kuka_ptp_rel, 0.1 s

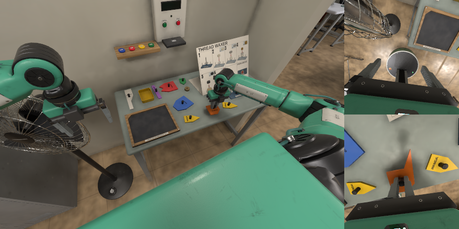R joints 23 68 -34 101 -112 85 -147, 501 -496 47, 1 -1 -100, -18 -98 1, 14. L joints 89 34 -77 121 95 -101 87, 454 95 296, 0 0 -100, 0 -100 0, 110. Torso joints 636. Camera 123 -35 660, 55 -27 -79, -44 -90 0

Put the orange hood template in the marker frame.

R: PTP_REL {A1 1.10, A2 -0.57, A3 0.40, A4 1.05, A5 0.14, A6 1.79, A7 4.36}
R: GRIP(0.0)
